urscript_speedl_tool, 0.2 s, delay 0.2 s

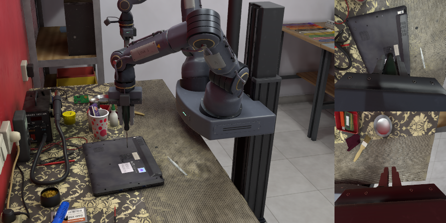R -186 514 1836, 0 100 0, -24 0 97, 8. L -137 596 1251, 0 100 0, 100 0 3, 26. Base. Camera 747, 0 41 91, 100 -1 0

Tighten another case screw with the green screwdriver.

speedl(in_tool([0.000, 0.000, 0.000, 0.00, 0.00, 0.00]), a=5) # right
rq_move(235) # right
speedl(in_tool([0.054, 0.049, -0.001, 0.00, 0.00, -1.97]), a=5) # left
rq_move(255) # left
set_base([0.000, 0.000, 0.00])
